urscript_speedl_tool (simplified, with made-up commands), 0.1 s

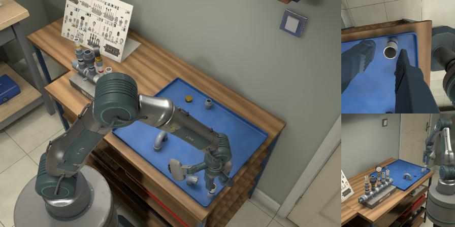R 156 1114 565, 0 100 0, -92 0 -39, 39. Base. Camera 1209, 1 78 63, 100 -1 0

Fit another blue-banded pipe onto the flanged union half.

speedl(in_tool([-0.002, -0.001, 0.044, 0.00, 0.00, 0.00]), a=5)
rq_move(144)
set_base([0.000, 0.000, 0.00])
